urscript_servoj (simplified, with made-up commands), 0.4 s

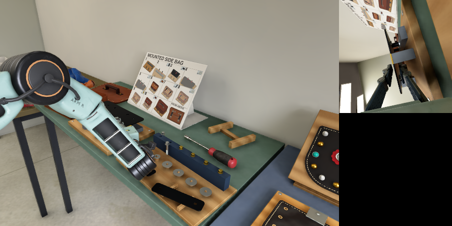R joints -37 66 -13 85 -60 -85 121, 495 534 72, -6 100 -2, 0 -2 -100, 22. Torso joints 319. Base. Camera 375 -254 477, 36 84 -41, 92 -39 2
servoj([-0.6449, 1.1515, -0.2279, 1.4884, -1.0548, -1.4794, 2.1159])
rq_move(214)
set_torso([0.319])
set_base([0.000, 0.000, 0.0000])

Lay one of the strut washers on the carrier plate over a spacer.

servoj([-0.6341, 1.1452, -0.2310, 1.5058, -1.0644, -1.4939, 2.1081])
rq_move(192)
